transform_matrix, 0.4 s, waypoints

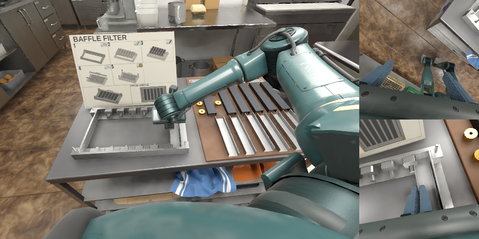R 501 -227 24, 49 -24 -84, -44 -90 0, 5. L 337 277 239, 0 1 -100, 0 -100 -1, 110. Base. Head -30 46. Camera 99 -40 492, 60 -35 -72, -50 -87 0
right matrix: 0.752 -0.443 0.488 0.501 -0.372 -0.896 -0.240 -0.227 0.544 -0.001 -0.839 0.024; gripper: 0.005
left matrix: 1.000 0.000 0.001 0.337 0.000 -1.000 0.007 0.277 0.001 -0.007 -1.000 0.239; gripper: 0.110
base: 0.000 0.000 0.000
head: -0.525 0.804

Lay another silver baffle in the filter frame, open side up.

right matrix: 0.756 -0.444 0.481 0.501 -0.375 -0.896 -0.237 -0.227 0.536 -0.001 -0.844 0.037; gripper: 0.016
